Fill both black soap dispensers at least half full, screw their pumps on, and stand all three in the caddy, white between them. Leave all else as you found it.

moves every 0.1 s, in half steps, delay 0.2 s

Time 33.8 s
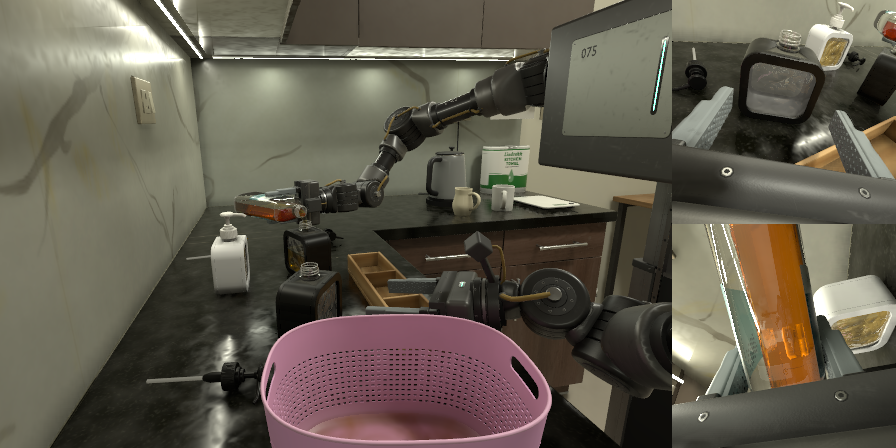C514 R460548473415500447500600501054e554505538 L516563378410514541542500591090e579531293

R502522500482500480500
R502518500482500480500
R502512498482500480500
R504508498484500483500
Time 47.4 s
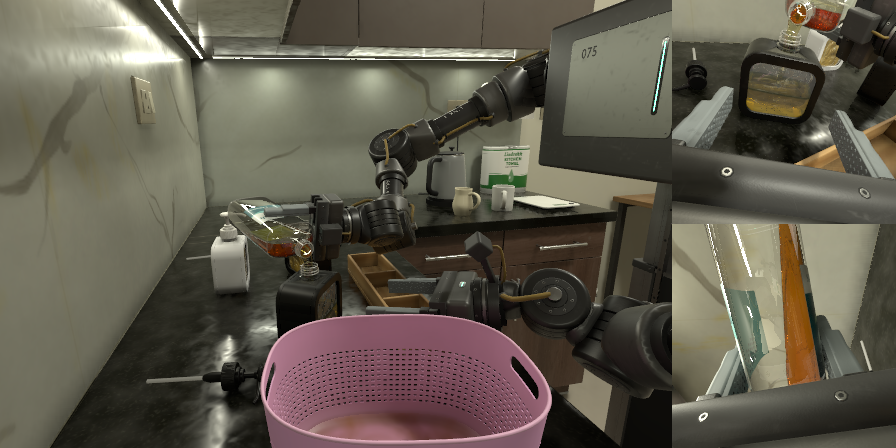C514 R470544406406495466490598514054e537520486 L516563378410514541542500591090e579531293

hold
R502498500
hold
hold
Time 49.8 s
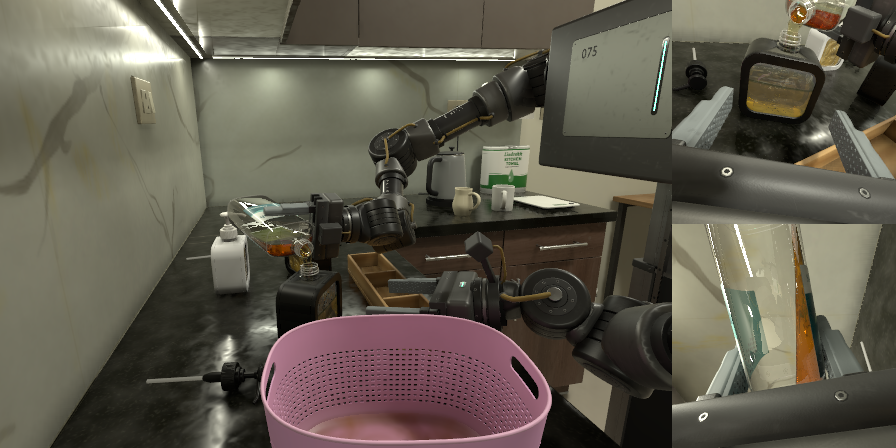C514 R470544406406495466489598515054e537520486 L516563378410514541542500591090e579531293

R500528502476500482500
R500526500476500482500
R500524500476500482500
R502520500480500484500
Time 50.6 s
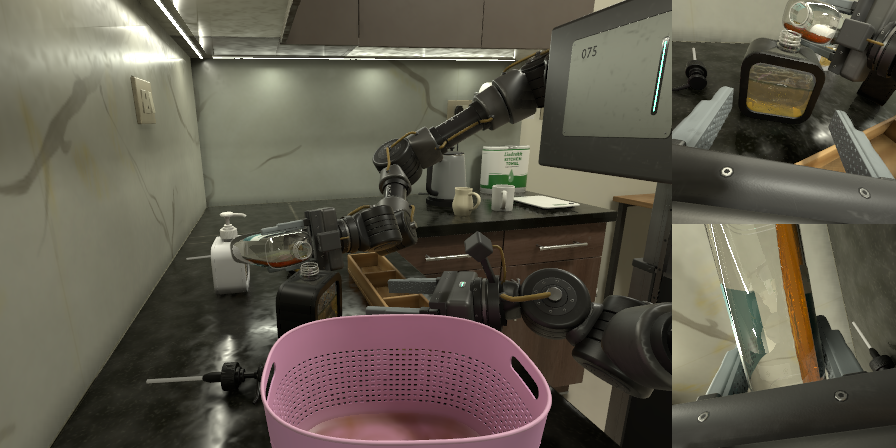C514 R470554407406507466513598483054e540526490 L516563378410514541542500591090e579531293

hold
hold
hold
hold
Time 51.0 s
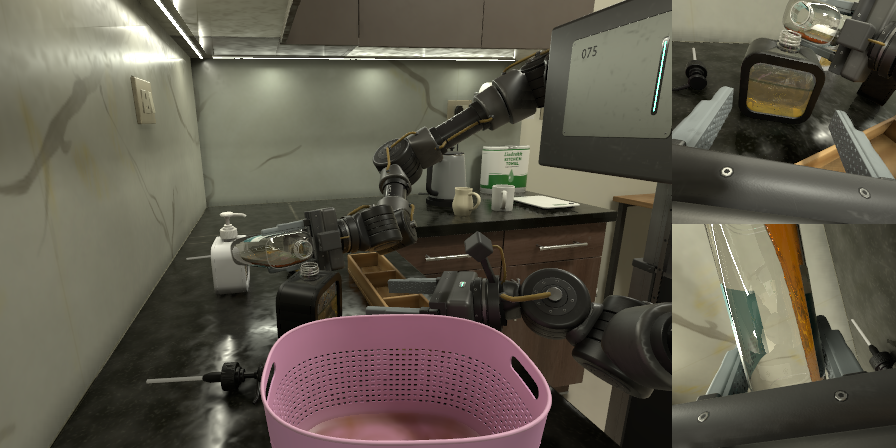C514 R470554407406507465514597482054e540526491 L516563378410514541542500591090e579531293

hold
hold
hold
hold
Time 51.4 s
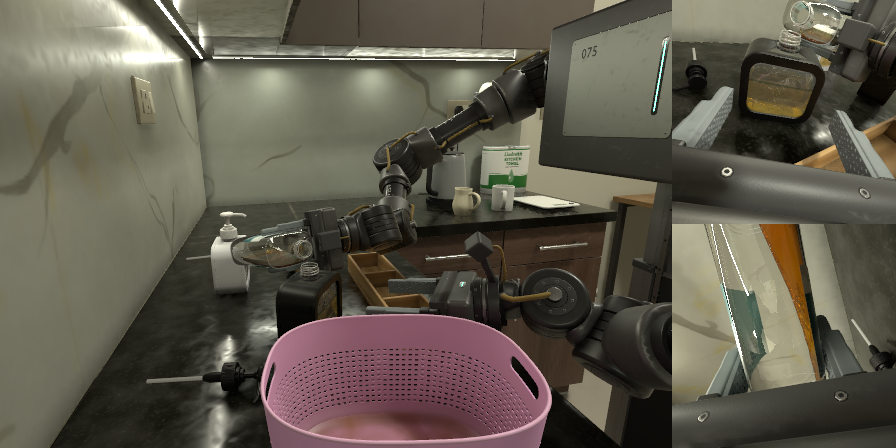C514 R470554407406507465514597482054e540526491 L516563378410514541542500591090e579531293

hold
hold
hold
hold
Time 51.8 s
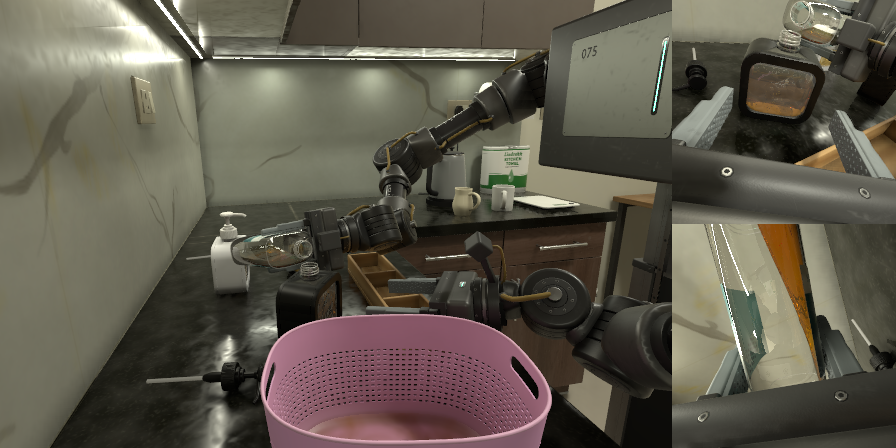C514 R470554407406507465514597482054e540526491 L516563378410514541542500591090e579531293

hold
hold
hold
hold
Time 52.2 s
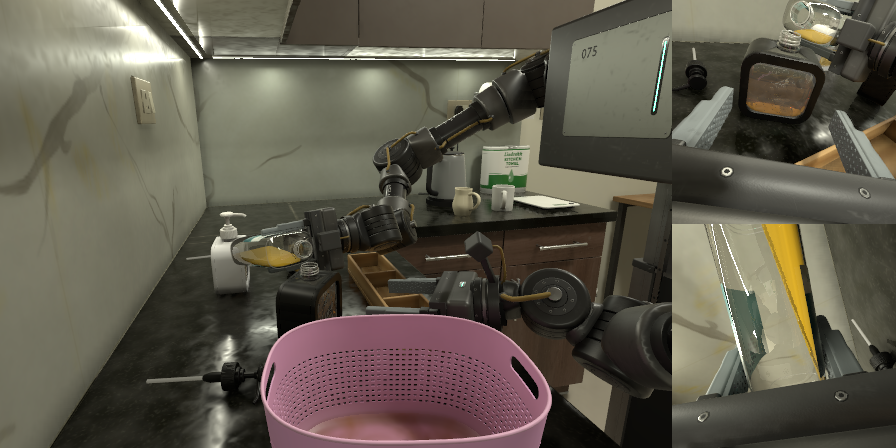C514 R470554407406507465514597482054e540526491 L516563378410514541542500591090e579531293

R500490502
R503476506500500498500
R510454521495498494500e489466539
R519436538489494491500e492452571
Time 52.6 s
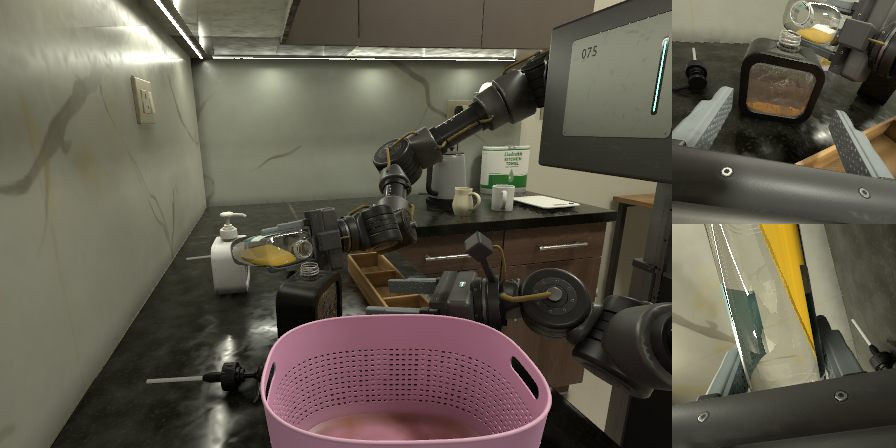C514 R470553407406507465514597482054e540526491 L516563378410514541542500591090e579531293

R527422556485490487500e499440599
R532418565480488484500e508434616
R534418571478486482500e519426625
R535420575478486480500e531418628
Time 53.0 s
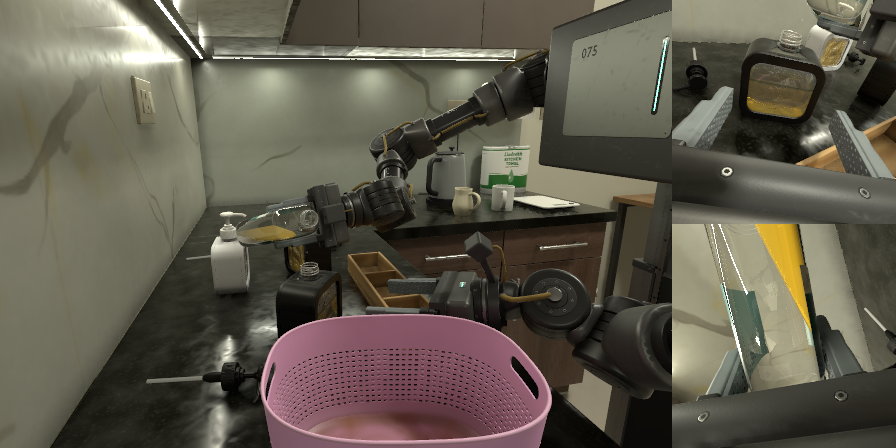C514 R473543413408511462521595477054e539518503 L516563378410514541542500591090e579530293

R527428582478486478500e541414623 L500496502
R518442585478488478500e550418612 L499492508500502498500
R504462592476490478500e559430603 L498484522501504494500
R491478599476490476500e562442589 L495474535503508492500
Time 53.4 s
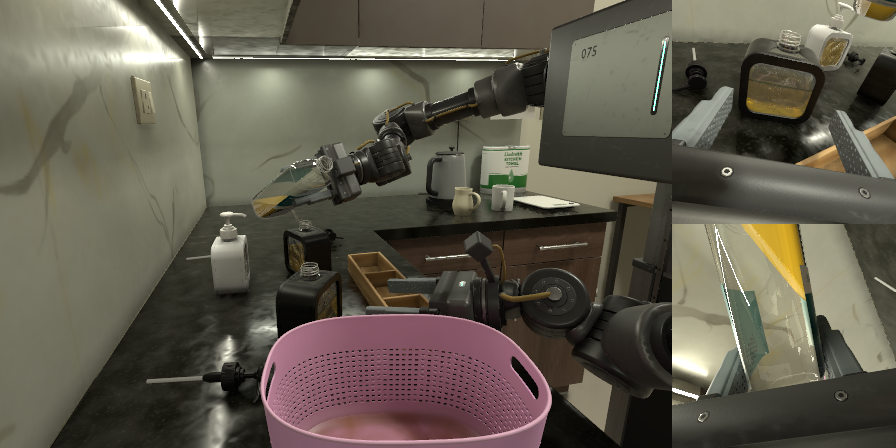C514 R479527428414517452536587465054e544503527 L516563378410514541542500591090e579531293

R477498604476492476500e563460577 L494464551503514490500
R468510609474494474500e560472563 L492452565503518488500
R464518612474494474500 L487450579501522486500
R460518614474494474500 L484452592499526488500
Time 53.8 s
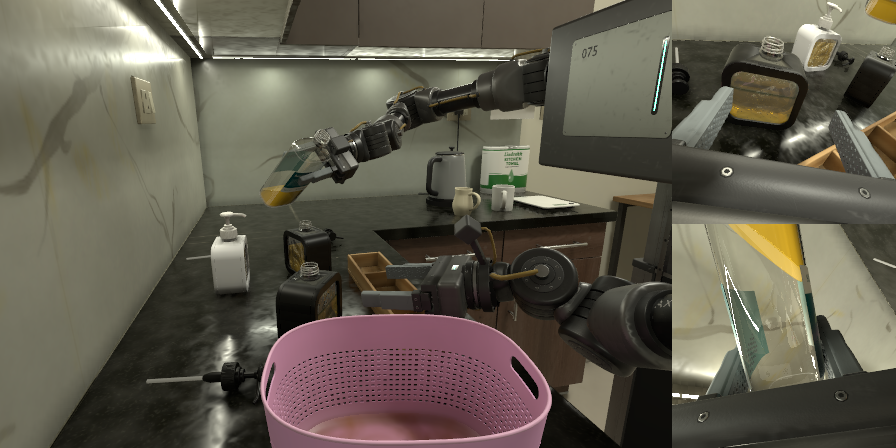C514 R478522446420521443551573455054e556491544 L515559384413517546546497589090e574526294

R464520612476494476500 L479462598493528491500
R466522609476496476500 L477474598489530493500e430416552
R469528607478498476500 L472492597488530497500e435426564
R473534607480500476500 L468510595488528497500
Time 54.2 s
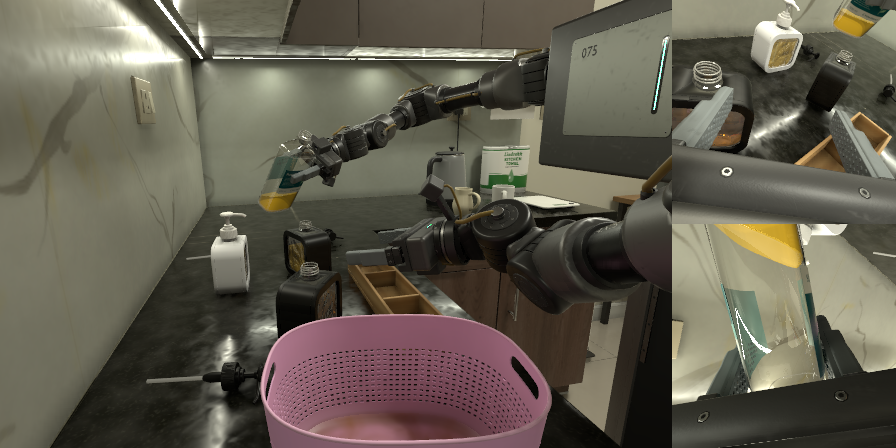C514 R471526468427523436565553445054e566489553 L512550402423524559560493580090e562512299

R479540606482502478500 L466526591486526497500
R485548608482504476500e508514503 L464540588486522495500
R491554605484506475500e502514500 L463556580488518495500
R493558603486506477500 L461564576489514493500
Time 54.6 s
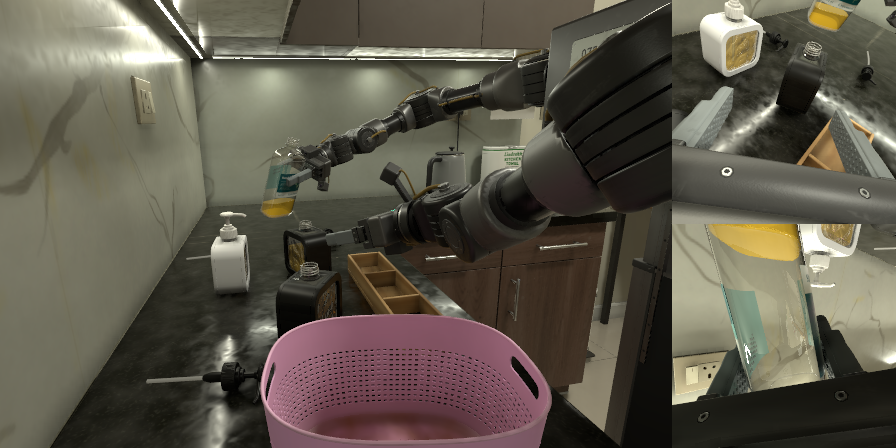C514 R466533490432525432573533440054e570491556 L506551421436531571574498568090e551501313

R494560595486506479500 L462572572489512491500
R494560585488506481500 L464568569489512491500
R496558571490506483500 L471558555491510495500
R497554554493504487500 L479538538494506497500
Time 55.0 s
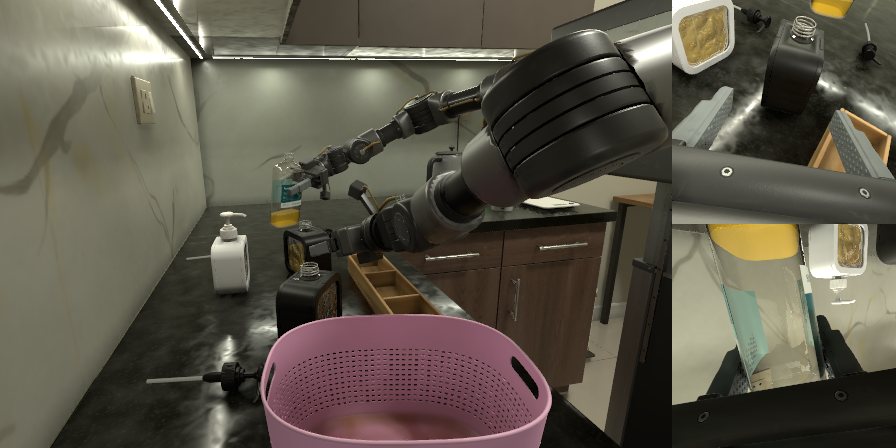C514 R464544510434529431574514435054e570495555 L498563436445539574580500559090e547503330

R499550532495502492500 L491522517
R499542514498502496500 L498506504
R500530504
R500516500
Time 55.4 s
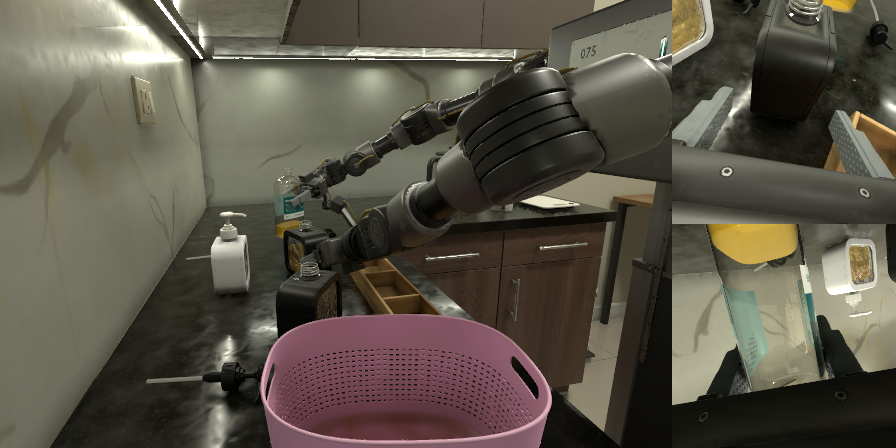C514 R463556522435531431574503432054e567503551 L493571445450544575583500555090e546507342

hold
hold
hold
hold
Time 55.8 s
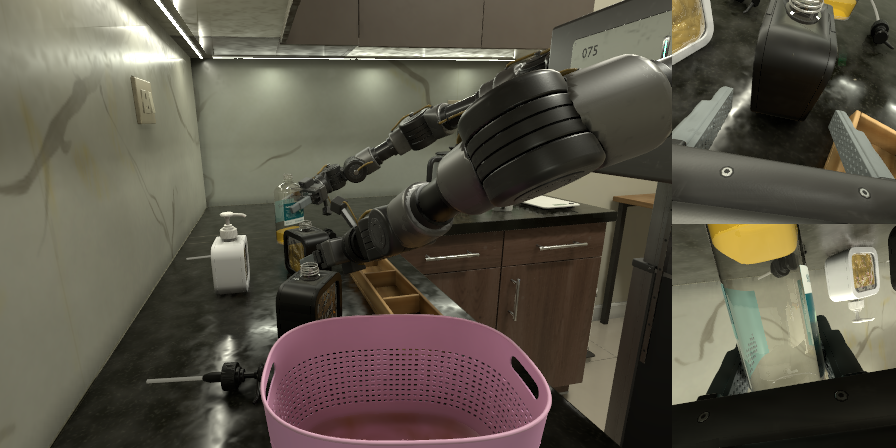C514 R463559522435531431573502432054e566506549 L493571445450544575583500555090e546507342

hold
R502506500500500500531
hold
hold
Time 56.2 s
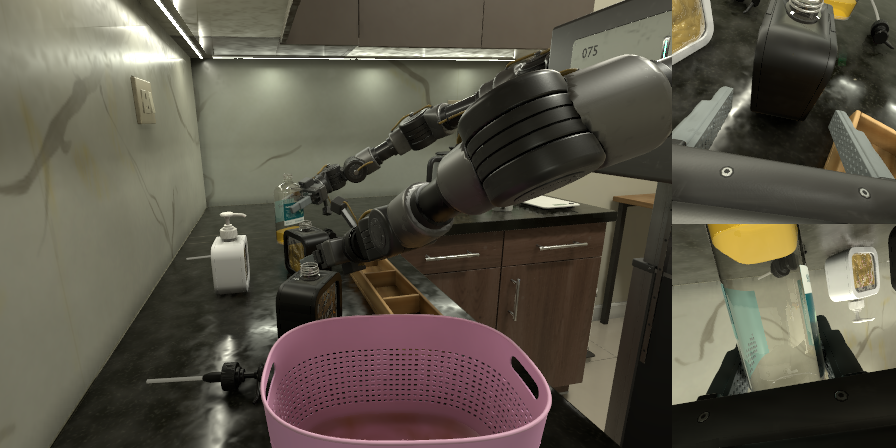C514 R463559522435531431573502432054e567506549 L493571445450544575583500555090e546507342

R500504500
hold
hold
R509494507 L498500504
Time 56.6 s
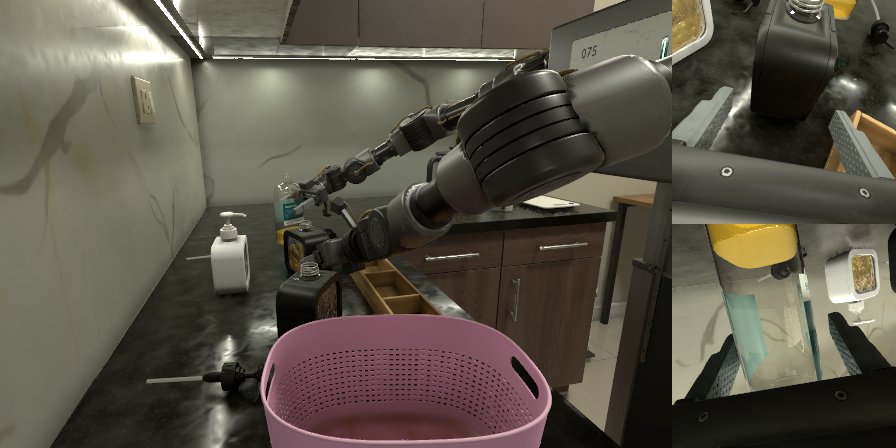C514 R463560522435531431573502432085e567506549 L493571445450544575583500555090e546508342

R520490522 L491504513
R529476534502502498500 L484510524
R531460535504504496500 L477514534
R518442524505508492500 L477514538
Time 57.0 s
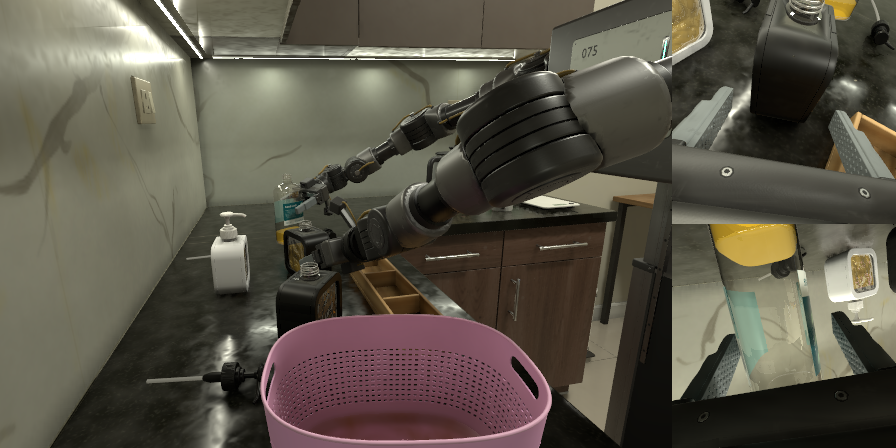C514 R465559524435531431573502432085e568506551 L493572446450544575583500555090e546508343

R498434502507514489500 L477512534
R472426474511518485500 L480508526502500500500
R452420452515522483500e482428500 L487506517
R440418437516524480500 L493502509
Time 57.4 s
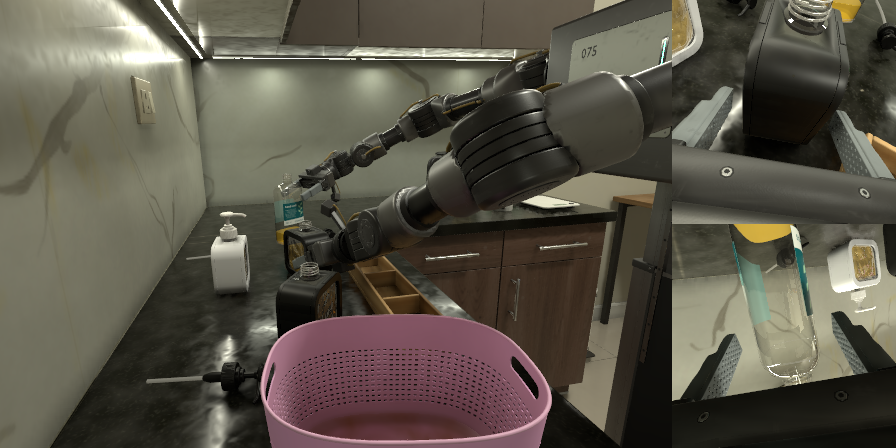C514 R468549529432536436569501428085e575495558 L488574453451544575583500555090e547511353

R442428431514526479500
R451446424514526477500
R461470417512528477500
R472498408510528479500 L500500500
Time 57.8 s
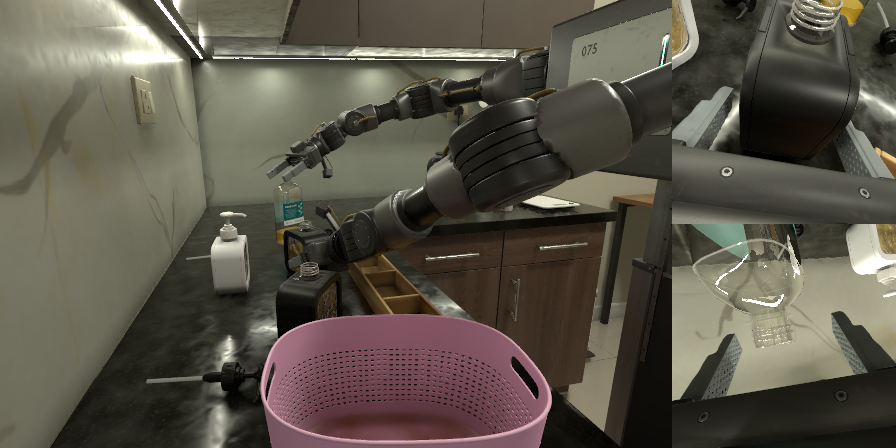C514 R458534518429550451556500417085e569483556 L486575455451544575583499555090e548512357

R484528405508528479500
R490552411506526481500e436498439 Le498500500
R489574425505524484500e438510437
R483592445503520490500e446530437
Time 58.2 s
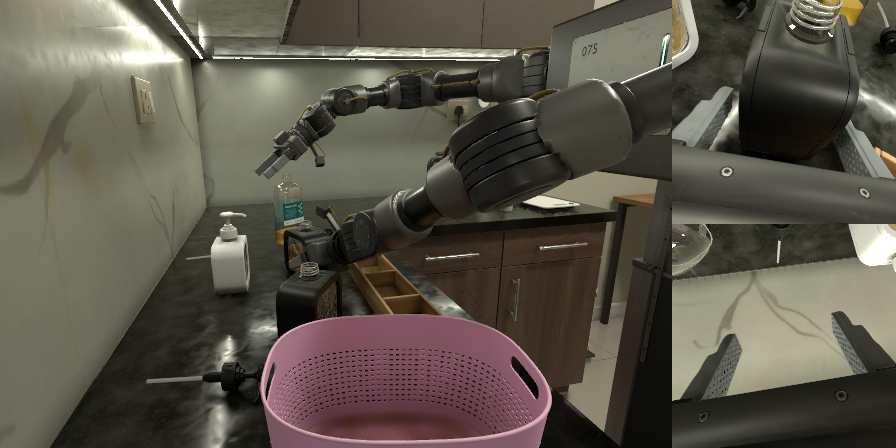C514 R452533501430564468540498408085e557478547 L486575455451544575583500555090e548512357

R475604466503516494500
R467612487502512498500
R458616502502508502500
R461604512502506504500
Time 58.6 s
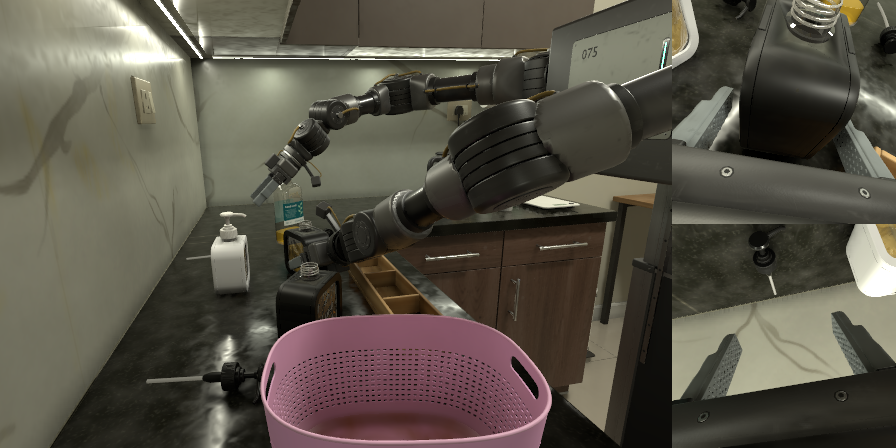C514 R448550489432570480526498403085e547483535 L486575455451544575583499555090e548513356

R471582511e482550457
R483548508
R492520503500500502500
hold
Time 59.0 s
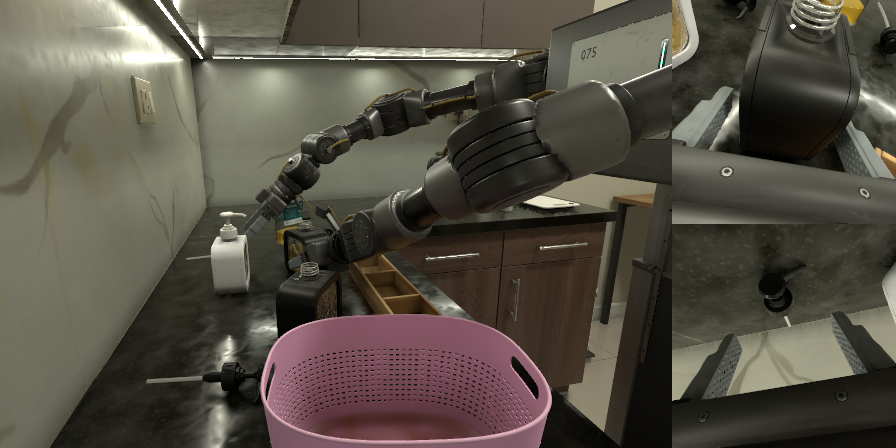C514 R441570490430570484522500402085e541495525 L486575455451544575583499555090e548512356

hold
hold
hold
hold
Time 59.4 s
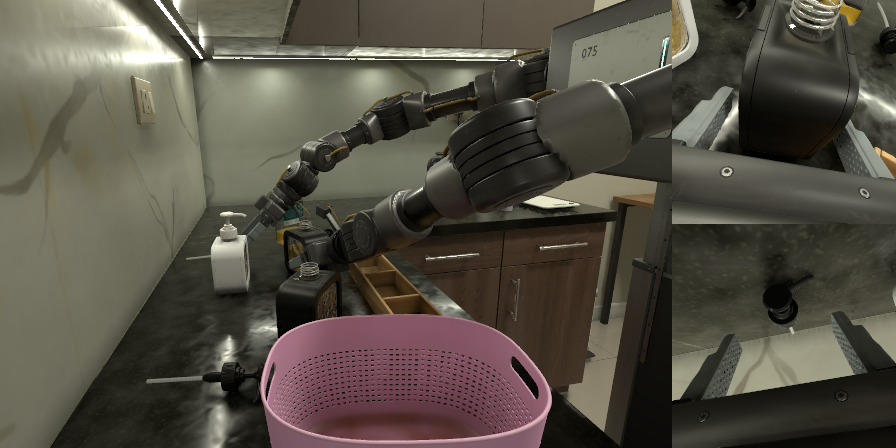C514 R440573490430569484522500402085e541497523 L486575455451544575583500555090e548512356

hold
R500500498
hold
hold
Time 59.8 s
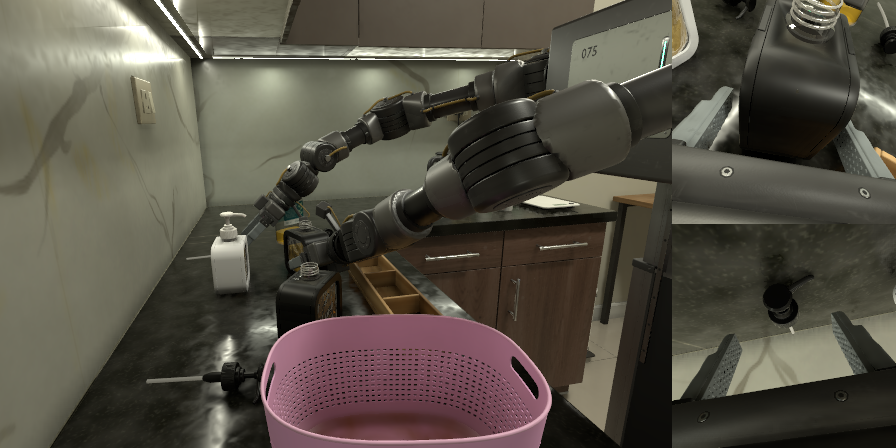C514 R440573490430569484522500402085e541497523 L486575455451544575583499555090e548512356

hold
R494508499500502500471 L502500500500500500460
R484516495 L502500500500500500460
R471530493 L500500500500500500460
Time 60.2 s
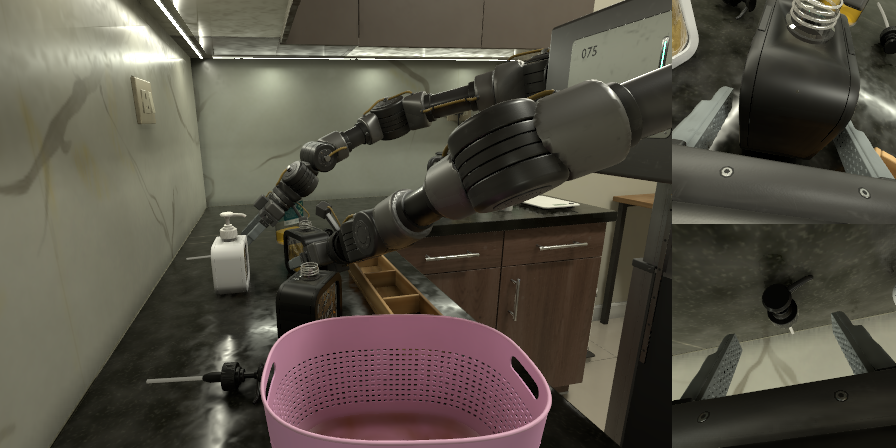C514 R440573490430569484522500402085e541497523 L486575455451544575583499555090e548512356

R463536491 L500500498500500500460
R463538491 L500500500500500500460
R469532493 L500500500500500500490
R480522496 L500500500500500500490
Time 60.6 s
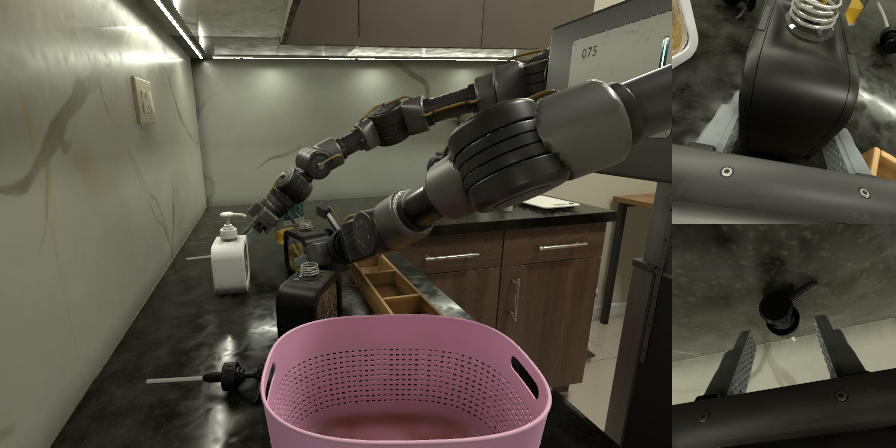C514 R435578489430570485521500402056e538502515 L486575455451544575583500555064e548512356

R488512497 L500500500500500500490
R494504499
hold
hold
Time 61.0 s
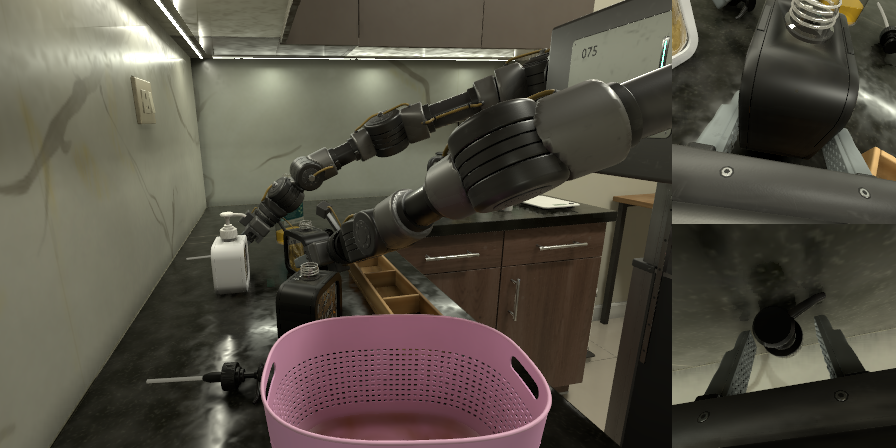C514 R430583488430570485521500402056e535507504 L486575455451544575583500555064e548512356

hold
hold
hold
R500500500500500500460
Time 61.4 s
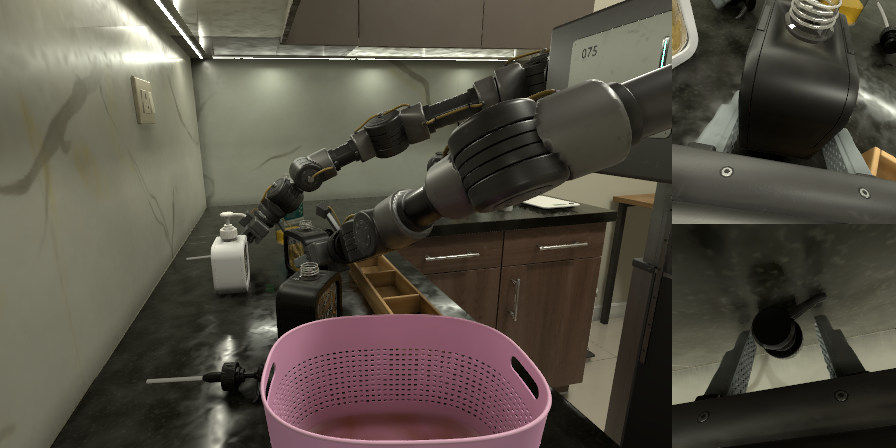C514 R430583488430569485521500402056e535508504 L486575455451544575583500555064e548512356

R500500500500500500460
R500500500500500500460
R500500500500500500461
hold
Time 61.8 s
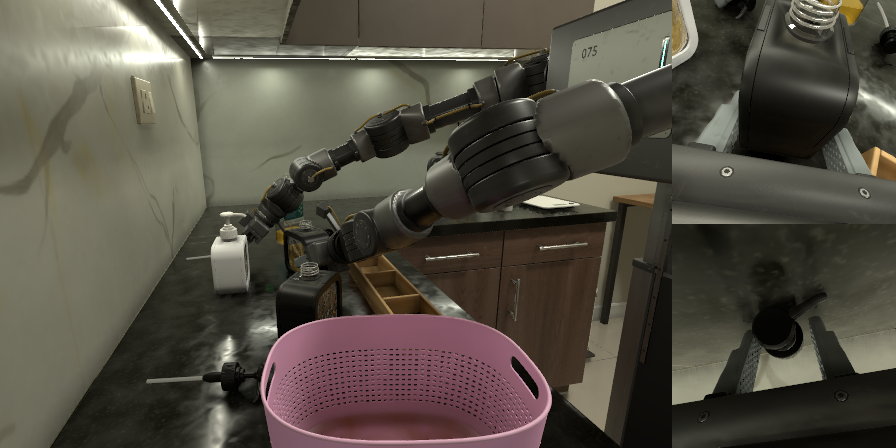C514 R430583488430569485521500402039e535508504 L486575455451544575583500555064e548512356

hold
R500494500
R500484500
R504466498504496500500
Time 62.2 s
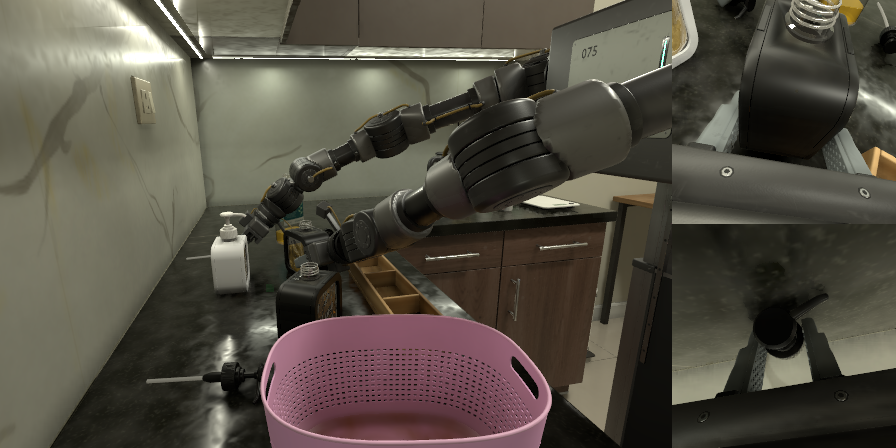C514 R430583488430569485521500402033e535508503 L486575455451544575583500555064e548512356

R510448495512486499500
R518430494522474500500
R527422492534460501500e502414550
R537416487544446500500
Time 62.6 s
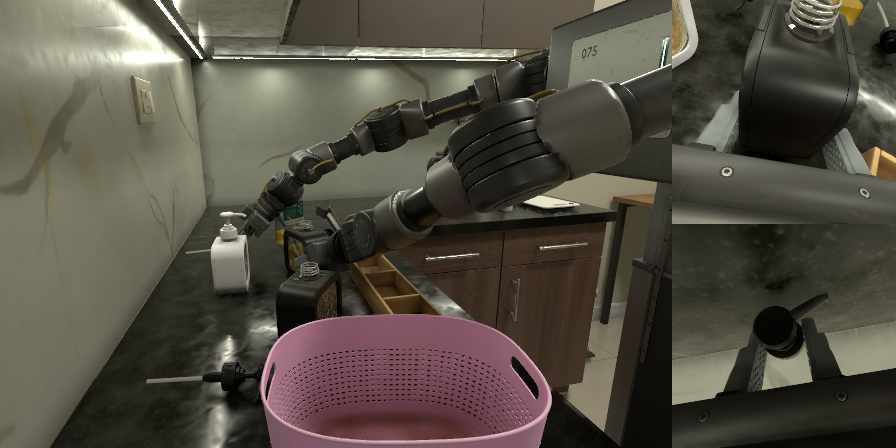C514 R430577487430570485524503403033e535503508 L486575455451544575583500555064e548512356

R545412484554434499500
R549410482560428501500
R551410483562426500500
R551412481563424504500
